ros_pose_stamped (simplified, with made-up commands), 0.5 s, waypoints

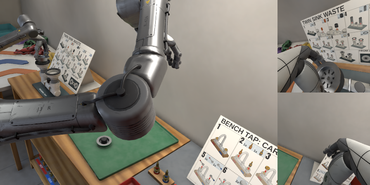R 668 -140 489, 0 0 -100, 100 0 0, 104, tips 9 -10 133, 25 112 135, 7 113 135, -11 113 131. L 406 746 216, -10 -14 -99, -59 -79 17, 83, tips 10 -1 134, 26 -100 135, 7 -100 135, -11 -47 61. Base. Camera 239 -785 843, 42 75 -51, 88 -46 5
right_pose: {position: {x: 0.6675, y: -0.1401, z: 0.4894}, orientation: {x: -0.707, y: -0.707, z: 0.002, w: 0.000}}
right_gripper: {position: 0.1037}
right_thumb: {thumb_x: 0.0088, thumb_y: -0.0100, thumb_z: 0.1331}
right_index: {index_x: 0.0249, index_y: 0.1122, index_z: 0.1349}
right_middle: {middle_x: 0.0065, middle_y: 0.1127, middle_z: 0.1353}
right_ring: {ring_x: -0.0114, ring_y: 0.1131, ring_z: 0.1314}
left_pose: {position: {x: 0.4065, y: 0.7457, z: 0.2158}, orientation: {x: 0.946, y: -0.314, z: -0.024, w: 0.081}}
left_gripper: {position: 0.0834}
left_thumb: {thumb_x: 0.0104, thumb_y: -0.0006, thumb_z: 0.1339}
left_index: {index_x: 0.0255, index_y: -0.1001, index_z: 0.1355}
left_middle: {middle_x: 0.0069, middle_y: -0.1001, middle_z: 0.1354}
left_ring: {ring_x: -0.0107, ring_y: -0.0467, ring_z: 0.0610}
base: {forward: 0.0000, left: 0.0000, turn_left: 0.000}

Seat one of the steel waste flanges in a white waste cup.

right_pose: {position: {x: 0.6676, y: -0.1408, z: 0.4893}, orientation: {x: -0.707, y: -0.707, z: 0.002, w: 0.000}}
left_pose: {position: {x: 0.4090, y: 0.7478, z: 0.2082}, orientation: {x: 0.945, y: -0.316, z: -0.025, w: 0.081}}
left_gripper: {position: 0.0692}
left_thumb: {thumb_x: 0.0101, thumb_y: -0.0085, thumb_z: 0.1347}
left_index: {index_x: 0.0256, index_y: -0.0968, index_z: 0.1365}
left_middle: {middle_x: 0.0067, middle_y: -0.0965, middle_z: 0.1353}
left_ring: {ring_x: -0.0107, ring_y: -0.0460, ring_z: 0.0614}
base: {forward: -0.0001, left: 0.0001, turn_left: 0.000}
